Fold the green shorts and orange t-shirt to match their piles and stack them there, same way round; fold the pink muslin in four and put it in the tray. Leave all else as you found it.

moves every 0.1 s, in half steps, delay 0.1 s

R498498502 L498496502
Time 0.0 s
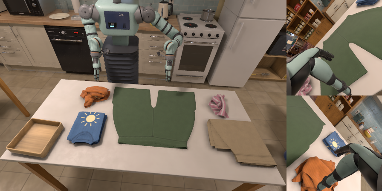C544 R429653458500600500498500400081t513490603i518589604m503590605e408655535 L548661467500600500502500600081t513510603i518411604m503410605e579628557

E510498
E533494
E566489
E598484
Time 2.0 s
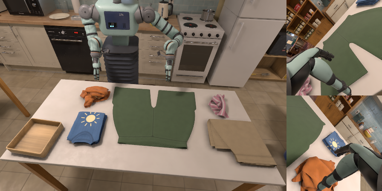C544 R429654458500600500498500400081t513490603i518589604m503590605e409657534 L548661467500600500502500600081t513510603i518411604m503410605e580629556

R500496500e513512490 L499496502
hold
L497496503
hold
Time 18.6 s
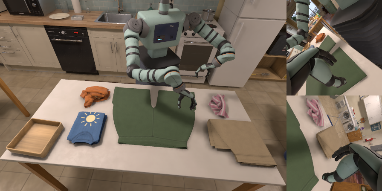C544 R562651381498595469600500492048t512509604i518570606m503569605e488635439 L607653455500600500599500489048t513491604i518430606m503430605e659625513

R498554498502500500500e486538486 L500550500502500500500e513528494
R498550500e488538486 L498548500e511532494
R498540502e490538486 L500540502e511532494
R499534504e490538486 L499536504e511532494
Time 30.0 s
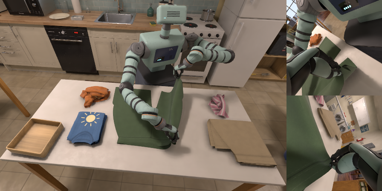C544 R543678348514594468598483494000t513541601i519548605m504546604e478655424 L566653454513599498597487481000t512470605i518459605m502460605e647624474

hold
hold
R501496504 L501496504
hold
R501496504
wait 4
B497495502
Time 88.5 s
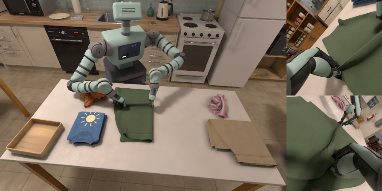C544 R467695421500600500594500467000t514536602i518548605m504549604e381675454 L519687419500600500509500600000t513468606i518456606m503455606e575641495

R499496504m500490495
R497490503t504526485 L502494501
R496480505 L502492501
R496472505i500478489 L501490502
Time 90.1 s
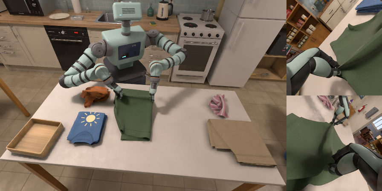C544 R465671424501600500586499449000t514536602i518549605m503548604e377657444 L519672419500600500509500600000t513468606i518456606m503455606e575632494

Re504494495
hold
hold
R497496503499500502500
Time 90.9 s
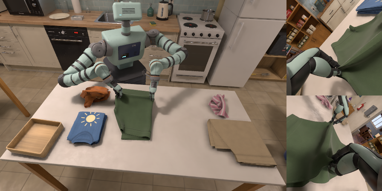C544 R464670424500600500585500448000t514536602i518549605m503548604e377655444 L519670419500600500509500600000t513468605i518456606m503455606e576631494

hold
hold
Ri498477489
Rm501489495
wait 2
R501496502i497476488 L501494502
R501488502500502500500t503527484 L501486502
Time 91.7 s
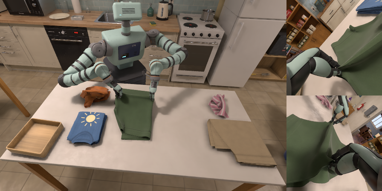C544 R464670424500600500585500448000t514536603i519549606m503548605e377655443 L519670419500600500509500600000t513468605i518456606m503455606e576631494

R499476502498504499500 L501474502
R501462504496506501500 L501462502
R501452504494508500500e507464481 L501452502
R501444502494510500500e510458478 L501442502
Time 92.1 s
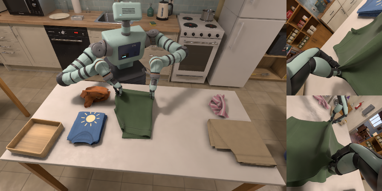C544 R465663424500600497583498444000t514536603i519549605m503548605e377649441 L519663419500600500509500600000t513468605i518456606m503455606e575627493

R503438503492512500500e513448477 L499438502
R505436504491512502500e511444476 L501436502498500499500
R505436504489510501500 L503434505494500500500
R506438502488508499500m501488494 L503436505487498501500
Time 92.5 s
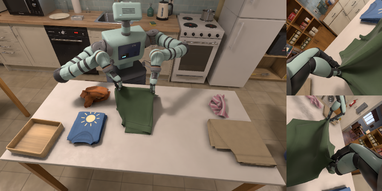C544 R465650423499600490578494437000t513536603i518549605m503549605e379636436 L519650419500600498509502600000t513468605i518456606m503455606e575619493

R508438502484508498500 L505436505481496501500
R508436500482508499500 L507436506477496502500
R511436499482506499500e523462484 L509438505477496502500
R511438499482506497500t504528484e527470485 L511438505477496502500
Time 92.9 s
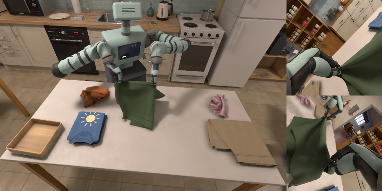C544 R467637422499597478574485434000t513536603i518548605m503549606e383626433 L520637419499598482506518598000t513468605i518456606m503454606e578614496

R511440497482508497500 L511440505479496502500
R511444497484506499500 L513444504479496500500
R511450499485506500500 L513448504481496501500
R508460500488504499500 L509460505485498500500
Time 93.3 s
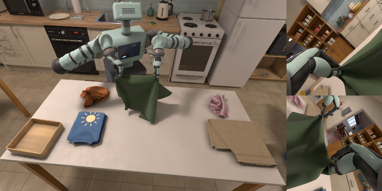C544 R469625421499594466570477433000t513536603i518548605m503549606e388618431 L523625419499595467502533594000t513468605i518456606m503454606e580612500

R506470500492502498500 L507470504489498501500
R504482501496502499500 L503482503494500500500
hold
hold
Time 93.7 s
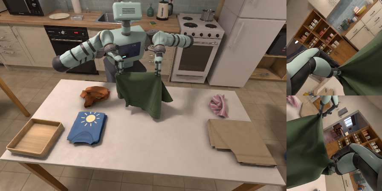C544 R470622420499593463569474433000t513536603i518548605m503549606e389615430 L523622419499593463502537593000t513468605i518456606m503454606e581611500

hold
hold
hold
hold
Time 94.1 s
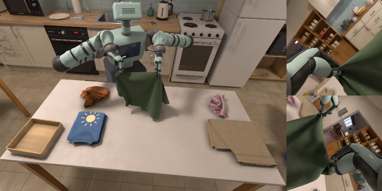C544 R470622420499593463569474433000t513536603i518548605m503549606e389615430 L523622419499593463502537593000t513468605i518456606m503454606e581611501

hold
hold
hold
hold
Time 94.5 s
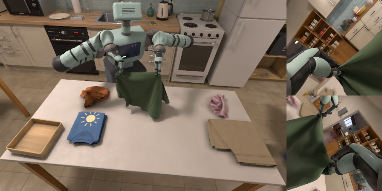C544 R470622420499593463569474433000t513536603i518548605m503549606e389615430 L523622419499593463502537593000t513468605i518456606m503454606e581611500

hold
hold
hold
hold
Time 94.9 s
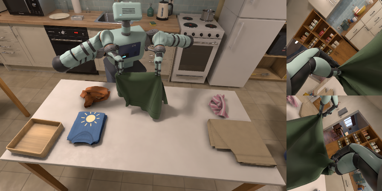C544 R470622420499593463569474433000t513536603i518548605m503549606e389615430 L523622419499593463502537593000t513468605i518456606m503454606e581611500

hold
hold
hold
hold
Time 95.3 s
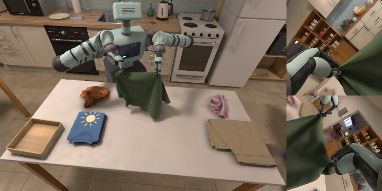C544 R470622420499593463569474433000t513536603i518548605m503549606e389615430 L523622419499593463502537593000t513468605i518456606m503454606e581611500

hold
hold
hold
hold
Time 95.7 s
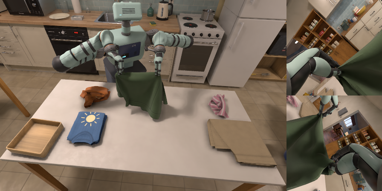C544 R470622420499593463569474433000t513536603i518548605m503549606e389615430 L523622419499593463502537593000t513468605i518456606m503454606e581611500

hold
hold
hold
hold
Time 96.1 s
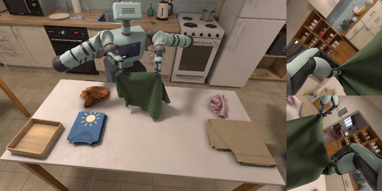C544 R470622420499593463569474433000t513536603i518548605m503549606e389615430 L523622419499593463502537593000t513468605i518456606m503454606e581611500

hold
hold
hold
hold
hold
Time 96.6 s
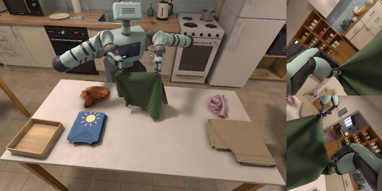C544 R470622420499593463569474433000t513536603i518548605m503549606e389615430 L523622419499593463502537593000t513468605i518456606m503454606e581611500

hold
hold
hold
hold
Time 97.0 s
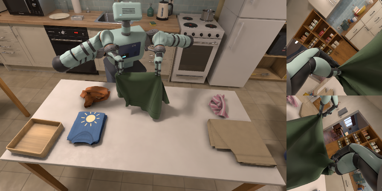C544 R470622420499593463569474433000t513536603i518548605m503549606e389615430 L523622419499593463502537593000t513468605i518456606m503454606e581611500

hold
hold
hold
hold
hold
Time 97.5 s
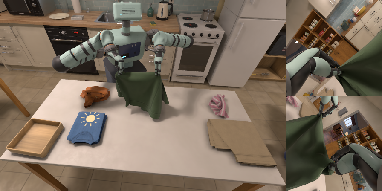C544 R470622420499593463569474433000t513536603i518548605m503549606e389615430 L523622419499593463502537593000t513468605i518456606m503454606e581611500

hold
hold
hold
hold
hold
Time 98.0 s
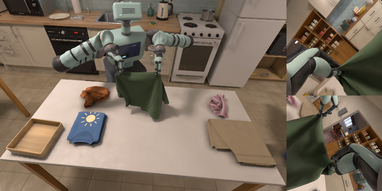C544 R470622420499593463569474433000t513536603i518548605m503549606e389615430 L523622419499593463502537593000t513468605i518456606m503454606e581611500

hold
hold
R509488496496500499500 L509488498498500501500
R522478490494500500500 L519478491496500501500
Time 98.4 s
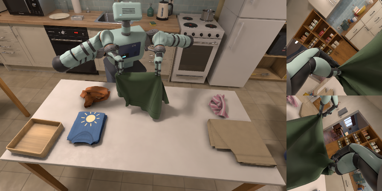C544 R471621420500592462569473433000t513536603i518548605m503549606e390615430 L524621418499593462502538593000t513468605i518456606m503454606e581611501

R534470483494502500500 L532470482492500500500
R542464477490502499500e557502476 L541464474490500499500
R549462472488502499500e565508475 L548462470487500501500
R551464467486502498500 L549462466485500500500
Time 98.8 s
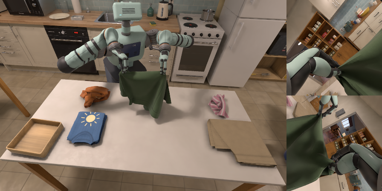C544 R480614414499590456568469434000t513536603i518548605m503549606e402614425 L532614412499590456502544590000t513468605i518456606m503454606e583611502

R552470465486502498500 L550468464485500500500
R552474465486502498500 L548474464487498501500
R550480462486502498500 L548480462487498501500
R548486462484502498500 L547484459485500500500
